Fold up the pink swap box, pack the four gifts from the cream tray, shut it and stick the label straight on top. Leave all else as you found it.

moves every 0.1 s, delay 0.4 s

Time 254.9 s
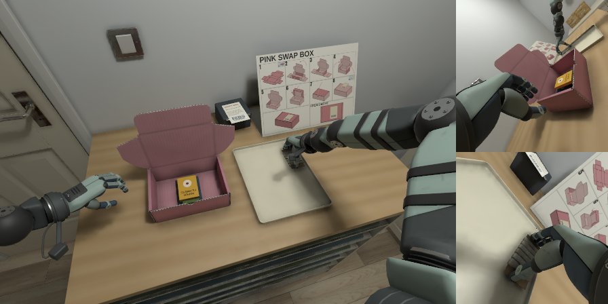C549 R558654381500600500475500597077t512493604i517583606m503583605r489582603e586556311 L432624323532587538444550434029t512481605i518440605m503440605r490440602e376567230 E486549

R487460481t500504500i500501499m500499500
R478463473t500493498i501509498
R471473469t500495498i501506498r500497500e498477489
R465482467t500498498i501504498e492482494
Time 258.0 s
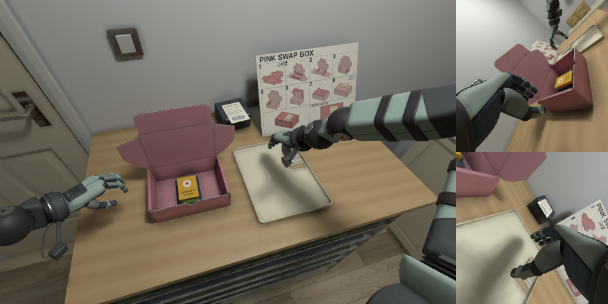C549 R542635366502600504451497587072t513499604i517583606m503585605r489585603e589541302 L432624323532587538444550434029t512481605i518440605m503440605r490440602e376566230 E486549

R506504506502482499500r500499500
R507505505503482499500
R507505504503481499500
R508505504503481498500
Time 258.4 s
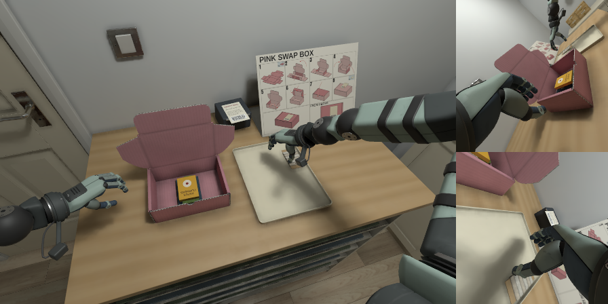C549 R545637369503600509428496570065t513503605i517580606m503581605r489581602e590544303 L432624323532587538444550434029t512481605i518440605m503440605r490440602e376567230 E486549

R508505504503482498500
R508505504502482499500
R509505504502482499500
R509505504503482499500
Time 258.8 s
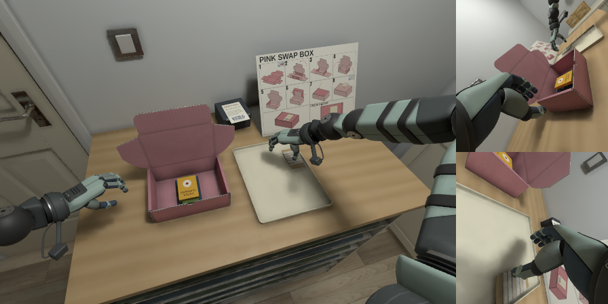C549 R547640372501599513412495547068t513500605i517580605m503580605r489580602e590548305 L432624323532587538444550434029t512481605i518440605m503440605r490440602e376566230 E486549

R510505504503482498500
R510505504502482498500
R510505503502482499500
R511506503503482499500
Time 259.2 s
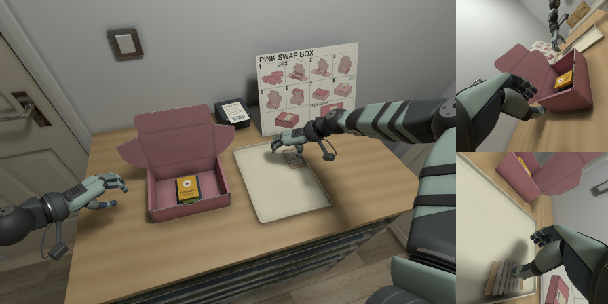C549 R551642374499599517402496520068t513500605i517580605m503580605r489580602e588553309 L432624323532587538444550434029t512481605i518440605m503440605r490440602e376566230 E486549

R511505503503483499500
R507503502502489499500
hold
hold
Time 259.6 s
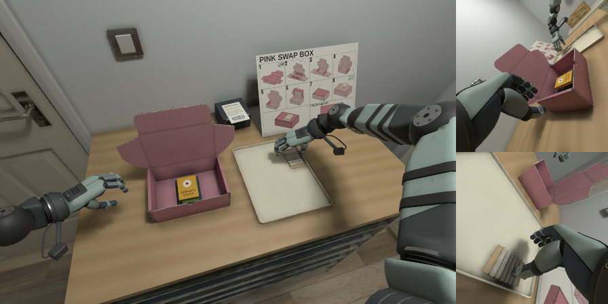C549 R554644376497598520400498495068t513500605i517580605m503580605r489580602e585560312 L432624323532587538444550434029t512481605i518440605m503440605r490440602e376567230 E486549

hold
hold
hold
R501507498
